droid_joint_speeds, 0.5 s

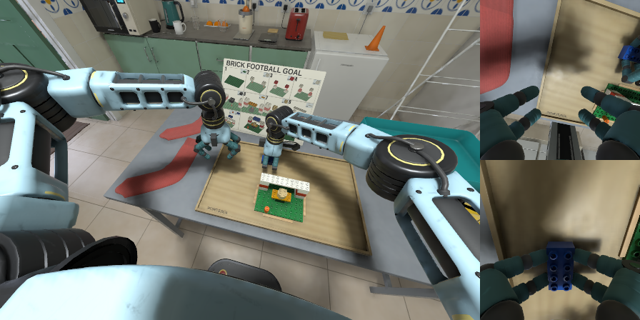R joints 87 2 -109 55 -82 73 51, 545 -2 10, 0 0 -100, -100 -4 0, 25, tips 19 -20 108, 19 21 109, -19 21 110, -19 -20 109. L joints 107 48 -107 112 -81 82 -14, 439 169 135, 0 0 -100, 25 -97 0, 54, tips 19 35 118, 19 -35 118, -19 -35 118, -19 35 117. Torso joints 654. Base. Camera 127 20 546, 59 15 -79, 24 -97 0

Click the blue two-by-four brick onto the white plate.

[0.00, 0.01, 0.00, 0.01, 0.00, 0.00, 0.00, 0.91, 0.000, 0.000, 0.000, 0.000, 0.000, 0.000, 0.000, 0.000, 0.000, 0.000, 0.000, 0.000, 0.00, -0.01, 0.00, 0.00, 0.00, 0.00, 0.01, 0.52, 0.000, 0.000, 0.000, 0.000, 0.000, 0.000, 0.000, 0.000, 0.000, 0.000, 0.000, 0.000, 0.000, 0.000, 0.000, 0.000]
